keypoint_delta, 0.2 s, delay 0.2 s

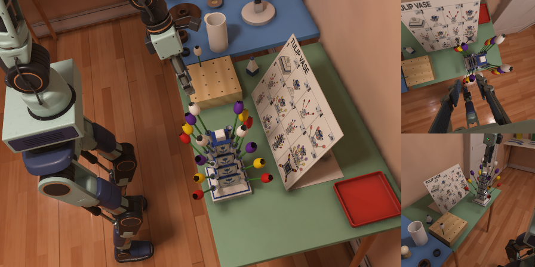R -148 846 748, 19 97 -12, 21 -16 -96, 43. Base. Camera 1212, -11 82 56, 99 13 0

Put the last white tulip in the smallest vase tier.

R499522591486500504494506516 B500500500
